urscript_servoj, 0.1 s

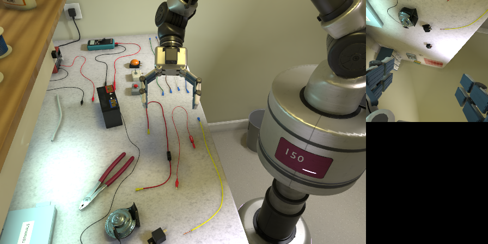R joints 73 39 106 55 72 31, 338 -329 287, 67 48 -56, -61 79 -6, 120. Torso joints 242. Camera 781 27 751, -60 -43 -68, -58 81 0
servoj([1.2809, 0.6826, 1.8425, 0.9657, 1.2584, 0.5466])
rq_move(0)
set_torso([0.242])

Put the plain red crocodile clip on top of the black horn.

rq_move(85)
